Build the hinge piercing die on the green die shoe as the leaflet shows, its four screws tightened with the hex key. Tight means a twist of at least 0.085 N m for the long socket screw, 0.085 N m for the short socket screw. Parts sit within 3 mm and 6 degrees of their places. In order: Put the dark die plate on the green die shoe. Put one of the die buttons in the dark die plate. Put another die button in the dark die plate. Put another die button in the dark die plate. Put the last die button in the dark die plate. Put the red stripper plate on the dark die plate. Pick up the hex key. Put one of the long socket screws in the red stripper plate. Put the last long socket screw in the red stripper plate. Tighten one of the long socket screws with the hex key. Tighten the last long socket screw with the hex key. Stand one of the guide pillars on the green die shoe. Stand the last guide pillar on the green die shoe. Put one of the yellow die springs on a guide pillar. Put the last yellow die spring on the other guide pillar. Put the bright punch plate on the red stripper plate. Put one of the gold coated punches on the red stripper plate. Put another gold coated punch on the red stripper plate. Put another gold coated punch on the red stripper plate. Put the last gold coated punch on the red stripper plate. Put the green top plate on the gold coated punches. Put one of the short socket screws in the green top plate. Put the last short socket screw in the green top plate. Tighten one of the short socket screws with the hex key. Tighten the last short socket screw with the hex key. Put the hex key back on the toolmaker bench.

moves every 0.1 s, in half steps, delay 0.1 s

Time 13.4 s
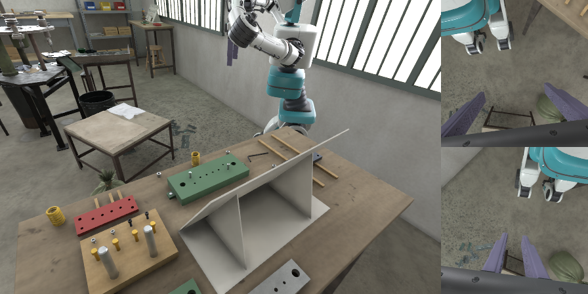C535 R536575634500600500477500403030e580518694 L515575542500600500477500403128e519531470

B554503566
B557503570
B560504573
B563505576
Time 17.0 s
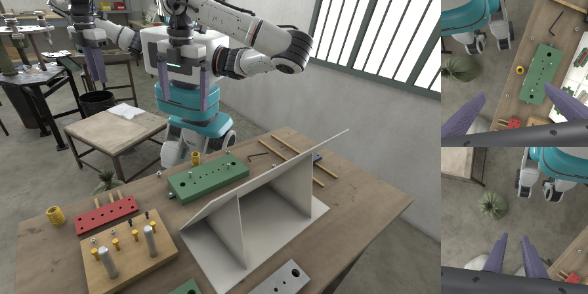C535 R390575455500600500589500454030e343519513 L474575411500600500589500454128e544530398

B501500510
B504500521
B509501535
L501502496 B513501546
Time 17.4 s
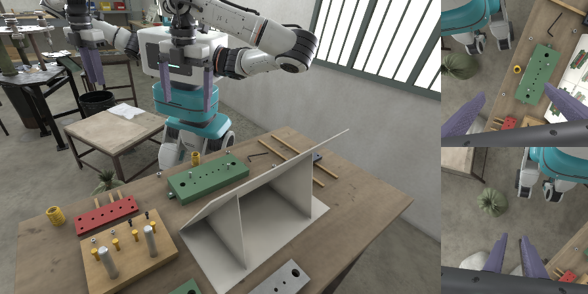C535 R391575451500600500590500457030e341519506 L477574410500600500591500458128e547530399

R502500498 B515501555
B517500563
B519501569
L502500500 B520501574
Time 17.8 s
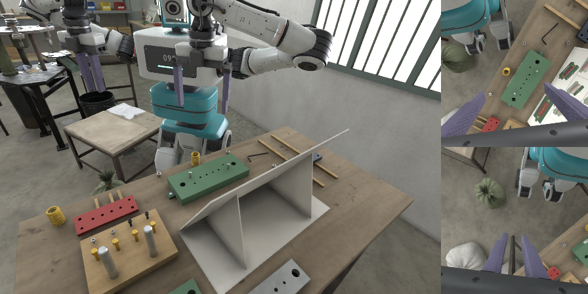C535 R397575435500600500595500470030e340518479 L488575407500600500595500470128e561531408

B520502576
B520502577
B520501575
B519501572
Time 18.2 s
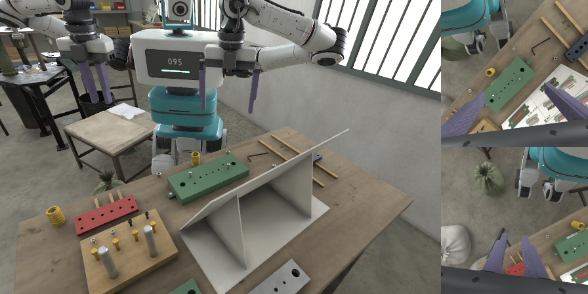C535 R411575412500600500600500493030e346518442 L506575405500600500600500493128e578531423

R500500500 L498500500 B518501566
B516501559
B514501551
B511500541
